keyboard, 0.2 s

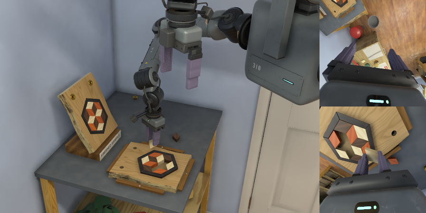R -11 898 1264, 0 100 0, -63 0 78, 30. L 52 367 785, 0 100 0, 55 0 -84, 94. Base. Camera 1839, 1 50 86, 100 -2 0

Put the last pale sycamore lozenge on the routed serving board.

R> d14 s45 q1 x11
